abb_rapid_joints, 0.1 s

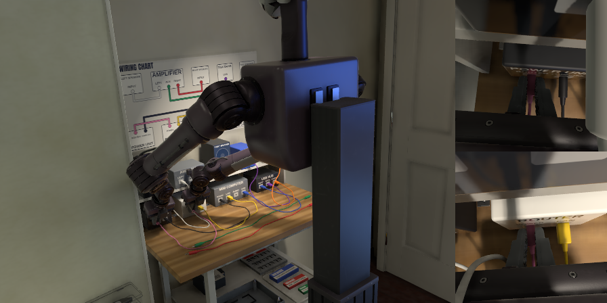R joints 43 -10 -59 34 -5 -49 63, 643 58 893, 54 -1 -84, 0 -100 2, 10. L joints 44 33 -68 64 -26 -32 85, 644 223 891, 54 -1 -84, -1 -100 0, 10. Torso joints 916. Base. Camera -714 736 1565, 81 -52 -27, -56 -82 -7
T_ROB_R: MoveAbsJ [42.9,-10.1,-59.0,34.4,-5.3,-48.8,62.8], vmax, fine, tool0;
T_ROB_R: g_MoveTo 10.3;
T_ROB_L: MoveAbsJ [43.9,33.5,-68.5,63.5,-26.5,-32.3,85.1], vmax, fine, tool0;
T_ROB_L: g_MoveTo 10.2;
Set_torso [916.0];
Set_base [0.0,0.0,0.0];

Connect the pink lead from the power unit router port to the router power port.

T_ROB_R: MoveAbsJ [42.7,-9.8,-59.5,35.0,-4.5,-48.6,62.9], vmax, fine, tool0;
T_ROB_R: g_MoveTo 21.3;
T_ROB_L: MoveAbsJ [43.8,33.6,-68.3,63.9,-26.5,-32.4,85.2], vmax, fine, tool0;
T_ROB_L: g_MoveTo 21.2;
Set_base [0.4,0.0,0.0];
